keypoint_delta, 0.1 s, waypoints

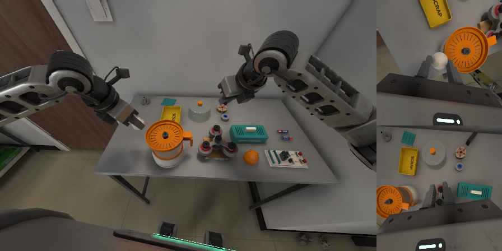R 130 274 357, -17 87 47, 95 1 32, 18. L -174 310 283, 20 94 27, 80 0 -60, 38. Base. Head 9 49. Camera 1316, 0 75 66, 100 0 0

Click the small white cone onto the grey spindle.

R500500501500501498500501499 L560474496497499490530499489 B500500500 E502499
